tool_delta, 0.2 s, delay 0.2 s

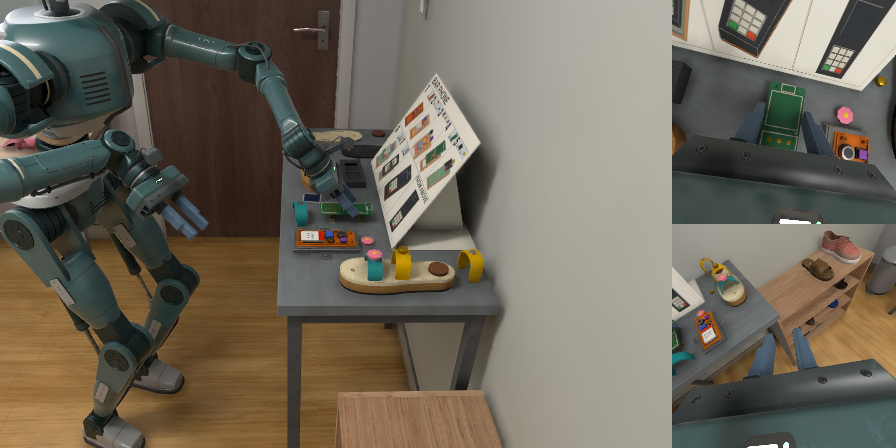R -236 604 894, 74 57 -34, -42 0 -91, 26. L 72 710 1175, 62 78 4, 6 1 -100, 51. Base. Camera 749, 3 55 84, 100 -5 0

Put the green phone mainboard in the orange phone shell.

R500500500 L499547438500500500497
